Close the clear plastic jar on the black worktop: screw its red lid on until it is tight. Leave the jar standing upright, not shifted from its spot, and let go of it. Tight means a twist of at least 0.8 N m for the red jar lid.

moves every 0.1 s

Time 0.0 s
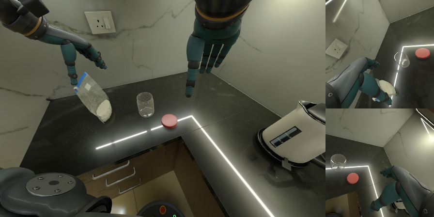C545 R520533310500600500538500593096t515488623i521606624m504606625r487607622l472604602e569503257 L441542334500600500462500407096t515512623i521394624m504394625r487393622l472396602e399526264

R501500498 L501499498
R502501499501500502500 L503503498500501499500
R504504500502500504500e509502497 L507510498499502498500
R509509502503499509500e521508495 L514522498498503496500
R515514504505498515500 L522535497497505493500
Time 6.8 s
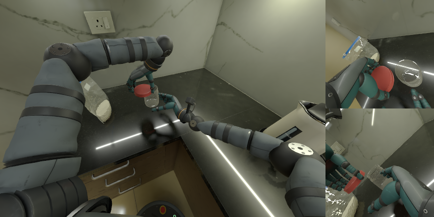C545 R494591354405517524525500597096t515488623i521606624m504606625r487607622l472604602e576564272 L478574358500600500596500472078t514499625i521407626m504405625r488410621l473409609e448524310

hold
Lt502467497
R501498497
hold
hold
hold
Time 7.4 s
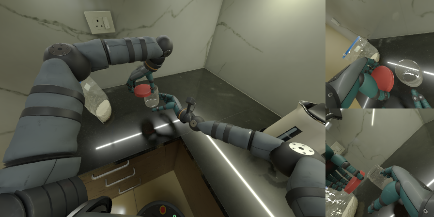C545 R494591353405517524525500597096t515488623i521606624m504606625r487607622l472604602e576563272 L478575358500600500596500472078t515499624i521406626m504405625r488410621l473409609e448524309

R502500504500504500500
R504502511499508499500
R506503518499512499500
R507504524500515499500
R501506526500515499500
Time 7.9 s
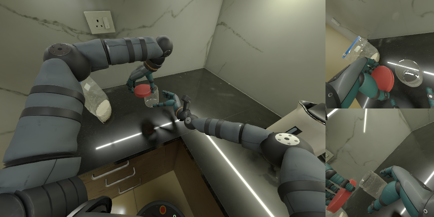C545 R497593364411518542543500590096t515488623i521606624m504606625r487607622l472604602e570559275 L478575358500600500596500472078t515499624i521406626m504405625r488410621l473409609e448524310

R492507526500513499500e465512510
R479508522500508499500e462522505
R471509516e459526502
R474507511e463523498
R482505508e468519497
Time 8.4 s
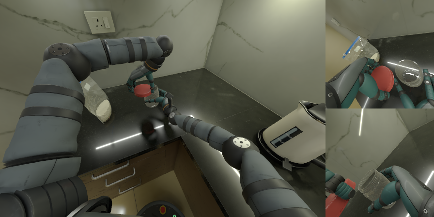C545 R486597375416519550551500586096t515488623i521606624m504606625r487607622l472604602e551568278 L478575358500600500596500472078t515499624i521406626m504405625r488410621l473409609e449524309

R487503506e471514496
R490503503
R495502500
hold
hold
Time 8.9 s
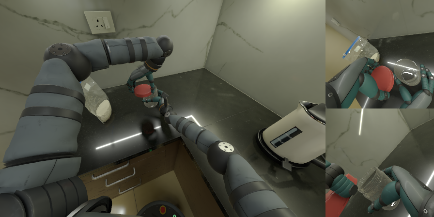C545 R482599377416519551551500586096t515488623i521606624m504606625r487607622l472604602e541573277 L478575358500600500596500472078t515499624i521406626m504405625r488410621l473409609e449524309

Rt500502501i500498501m500497500r500497500l500498501
Rt500508501i500492501m500492500r500492500l500494503
Rt500511501i500489501m500488500r500488500l500492504
Rt500512500i500487500m500488500r500488500
Rt500501500i500499500m500488500r500488500l501495502
Rt500512502i500497501m500499500r500499500
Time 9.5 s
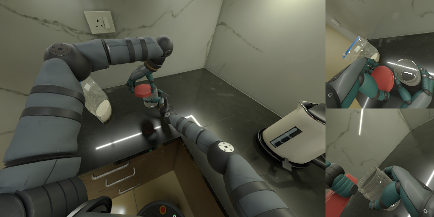C545 R482599377416519551552500586083t516496624i521595625m504594625r487594622l472596607e541573277 L478575358500600500596500472078t515499624i521406626m504405625r488410621l473409609e449524309

Rt500526502i500490502m500498500r500498500l500498501
Rt500539499i500484501m500496500r500497500
R500497496t500534499i499483501m500492500
R499493493i499481501m500490500l500499501
R498490488r501494501
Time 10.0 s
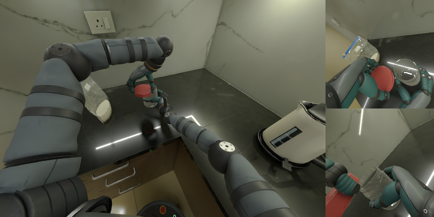C545 R482598376416519550551500586081t516499625i521596625m503596625r487596621l472594608e543572277 L478575358500600500596500472078t515499624i521406626m504405625r488410621l473409609e449524309

R495491478500499500500
R492494469500498500500e525498499
R491496465500497500500e524504496
R490498466500497501500e517505496
R492498474500497501500e511503497
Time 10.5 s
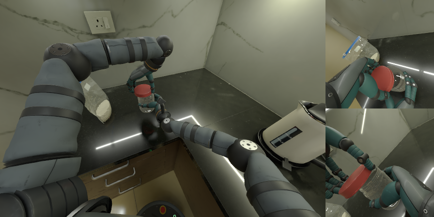C545 R477596362414520548549500587081t516499625i521596625m503596625r487595622l472593608e555570277 L478575358500600500596500472078t515499624i521406626m504405625r488410621l473409609e448524309

R495499483
R498499491t499533498m501491500r501495500
Lt502467498r500504500
R500499498500499500500
hold
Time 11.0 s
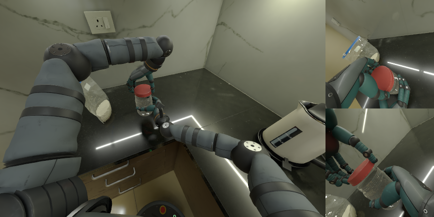C545 R476596357413520546547500588081t516499625i521595625m504596625r488595621l472593608e557571276 L478575358500600500596500472078t516499625i521406626m504405625r487411621l473409609e449524309

hold
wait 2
R501499499
R501499500t498533499i500482501
hold
hold
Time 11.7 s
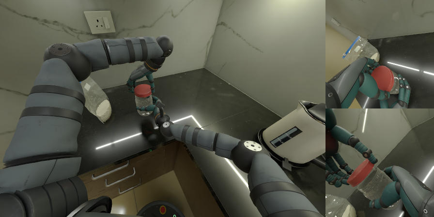C545 R476596357413520546547501588081t515499625i521595625m504596625r488595621l472593608e557570276 L478575358500600500596500472078t516499625i521406626m504405625r487411621l473409609e449524309

hold
R501499498501500499500 L499504498500499501500
L497509497500499502500e503501501
R501499498501500499500 L498512498500500502500e503500500
L500512498e503502501
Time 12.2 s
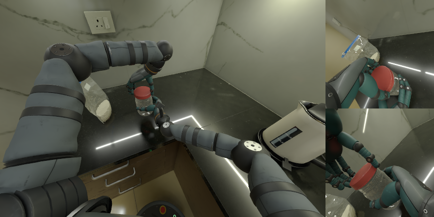C545 R476596357414520546547499588081t515499625i521595626m504595625r488595621l472593608e557570276 L477578357498600500596502473078t516499625i521406626m504405625r487411621l473409609e449524310

L501511498e503504502
R500499499 L500509498501501500500
L501505498501508500500
R500498498 L500501498500516500500
L500500498500528500500t500467497i499518500
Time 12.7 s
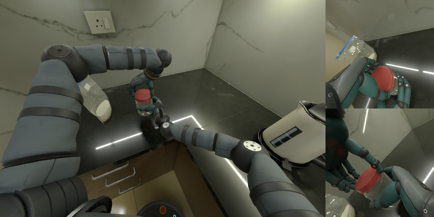C545 R476596357414520546547499588081t514499625i521595625m504596625r488595621l472593608e557570276 L477582357499600501592502462078t516499625i521406626m504406625r487411621l473409609e446525309

Rt501533499l499500500 L501500498500539500500
L501501498500545500500
L501501498500548501500
L501501497500549501500
L500501497500550500500t499467498
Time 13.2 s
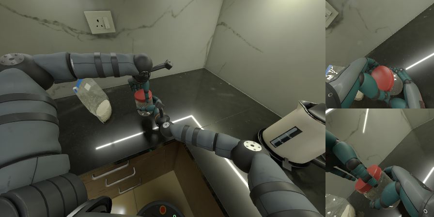C545 R476596358414520546547499588081t514499625i521595625m504596625r488595621l472593608e557570277 L477582357499600501535501406078t516499624i521406625m504406625r487411621l473409609e426528302

L500501497500550500500e464517480
L500501497500549500500
L500501498500546500500
L499501498500543500500
L499501498500541499500
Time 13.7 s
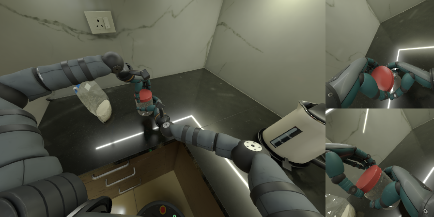C545 R476596357414520546547499588081t514499625i521595625m504595625r488595621l472593608e558570277 L477582356500600501450501413078t516499625i521407625m504406625r487411621l473409609e412537294

L499501498500540499500
L499501498500540500500t499466498
L499501499500542500500e513511515
L499501499500544500500
L499502498500545500500
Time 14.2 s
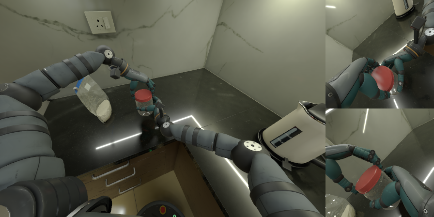C545 R476596358414520546547499588081t515499625i521595625m504595625r488595621l472593608e557570277 L477582356501600500404501472078t516499625i521406625m504406625r487411621l473409609e416541298

L500502498500544500500
L500501498500535499500t498467497
Rt502533499i500482501r500494501l500501500 L500501498500524499500t498473499i500515501m501508500r500502500
L500501497500513500500t499490501i500505501m501503500r500501500
Lt500501500i500499500m500499500r500499500
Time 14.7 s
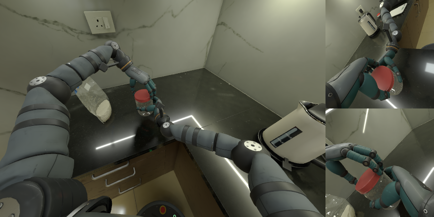C545 R476596357414520546547499588081t514499625i521595625m504595625r487595622l472593608e557570276 L476582356502600500404502526079t515500625i521406626m504405625r487411621l473409609e427542307

Lt500501500m500499500r500499500l500499499
Lt500501500i500498500m500498500r500498500l500498499
Rr500495500l501499500 Lt500501500i500498500m500498500r500497500l500497499
Lt500504500i500495500m500495500r500494500l500496499
Lt500507499i500497500m500494500r500488500l500491496
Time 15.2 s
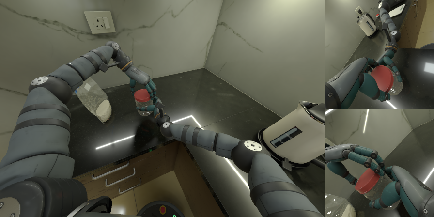C545 R476596357414520546547499588081t515499625i521595625m504595625r487595622l472593608e557570276 L476583356501600499404502527087t515504624i521402625m504402625r487407621l473406607e428542307

Li500497500
Lt500503500i500497500
hold
hold
L501499498500499500500
